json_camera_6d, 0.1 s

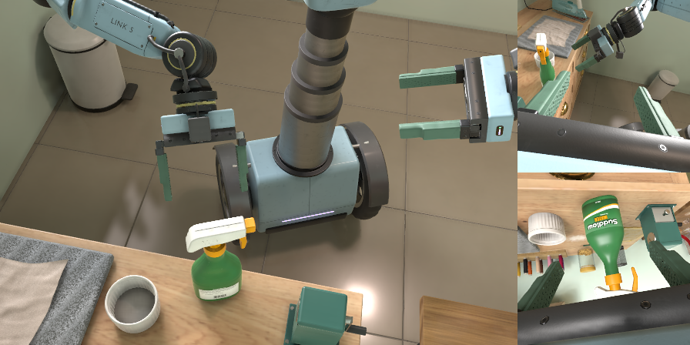R -84 25 766, 11 99 11, 98 -12 14, 110. L 205 -93 656, -94 4 33, 17 -81 56, 83. Camera 807, 4 -56 -83
{"right": {"position": [-0.084, 0.025, 0.766], "rotation": [-0.148, -0.098, 0.984, 0.983, -0.121, 0.136], "gripper": 0.110}, "left": {"position": [0.205, -0.093, 0.656], "rotation": [-0.294, -0.585, -0.756, 0.165, -0.810, 0.563], "gripper": 0.083}}

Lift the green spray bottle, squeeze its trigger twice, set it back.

{"done": true}
